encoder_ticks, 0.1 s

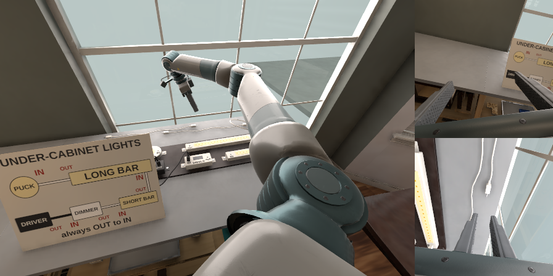R joints 93 53 -91 65 -105 106 -44, 643 -605 134, -19 -30 -94, 81 -59 3, 26. L joints -14 54 56 125 -76 74 -1, 461 471 274, 76 -55 -35, -45 -83 32, 128. Torso joints 635. Base. Head -50 41. Camera 108 -65 569, 48 -58 -65, -77 -64 0
3106,2655,1016,2787,857,3255,1543,26,1883,2659,2688,3470,1186,2891,2039,128,635,0,0,2048,1476,2511

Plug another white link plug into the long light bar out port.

3066,2498,954,2621,800,3284,1529,26,1883,2658,2690,3471,1188,2892,2039,128,635,0,0,2048,1477,2511
